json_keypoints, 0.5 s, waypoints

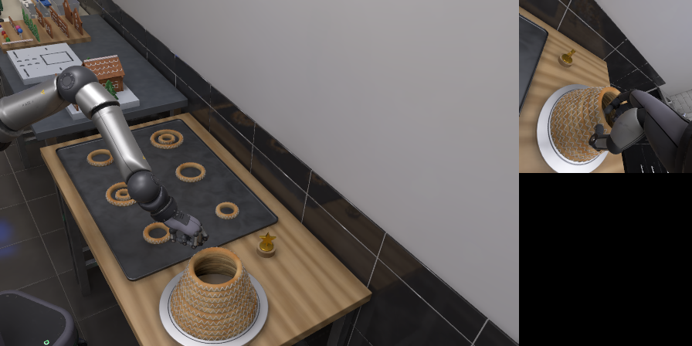R 86 -710 172, 0 0 -100, 25 -97 0, 14, tips 14 21 91, 15 58 92, 5 37 62, -8 34 55. Base. Camera -652 -1095 1022, 77 23 -60, 35 -93 9
{"arm": {"points": [86.6, -709.9, 291.8, 82.1, -693.8, 171.8, 90.7, -726.4, 171.8], "thumb": [14.4, 20.7, 90.7], "index": [14.7, 57.6, 91.7], "middle": [4.8, 36.5, 62.0], "ring": [-8.1, 33.6, 55.3]}, "base": [0.0, 0.0, 0.000]}

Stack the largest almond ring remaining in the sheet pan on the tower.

{"arm": {"points": [258.0, -578.4, 286.4, 247.8, -564.6, 166.4, 266.6, -593.0, 166.4], "thumb": [14.4, 20.5, 90.7], "index": [14.7, 57.7, 91.6], "middle": [4.7, 36.5, 62.1], "ring": [-8.1, 33.6, 55.4]}, "base": [-0.1, -0.1, 0.000]}
